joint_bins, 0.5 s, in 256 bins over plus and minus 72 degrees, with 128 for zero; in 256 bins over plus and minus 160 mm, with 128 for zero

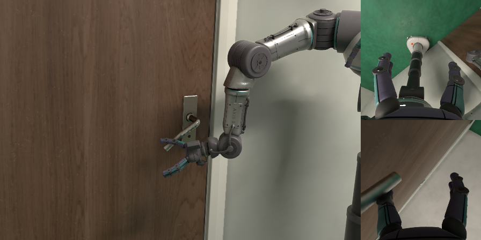R joints 78 37 5 78 -144 -71 45, 280 -510 942, 29 -92 -26, 63 39 -67, 83, tips 0 -49 96, 8 49 97, -8 49 97. L joints 123 3 78 75 124 90 -21, 326 -25 1239, 0 0 -100, 0 -100 0, 83, tips 0 50 96, 8 -49 97, -8 -49 97. Torso joints 489. Camera 1637 59 1452, -90 -35 -27, -37 93 4

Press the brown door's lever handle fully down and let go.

123 126 130 125 129 127 130 255 128 128 128 128 128 128 128 128 128 128 128 128 128 128 128 128 255 128 128 128 128 128 128 128 128 128 128
